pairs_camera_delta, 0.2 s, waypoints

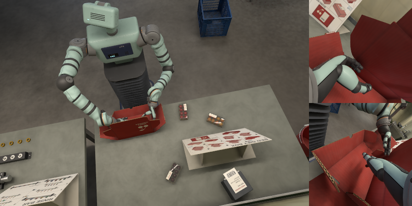R -230 156 1339, -9 47 88, 98 -13 17, 15, tips 46 87 63, 23 120 81, 3 109 102. L -65 126 1289, -74 67 3, -67 -74 -3, 43, tips 13 -11 105, 18 -68 105, 5 -66 105. Base. Camera 2096, -9 -43 -90

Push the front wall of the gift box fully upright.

R: position x=-5 y=-38 z=-4 rotation rx=+2.3 ry=+10.6 rz=-0.9 grip=+7 thumb thumb_x=+0 thumb_y=+0 thumb_z=+0 index index_x=+0 index_y=+0 index_z=+0 middle middle_x=+1 middle_y=+15 middle_z=-12 | L: position x=+0 y=+2 z=+5 rotation rx=+0.7 ry=-0.7 rz=+0.3 grip=+2 thumb thumb_x=+0 thumb_y=+0 thumb_z=+0 index index_x=+0 index_y=+1 index_z=+0 middle middle_x=-5 middle_y=-4 middle_z=+0 | base forward=+0 left=+0 turn_left=+0.0
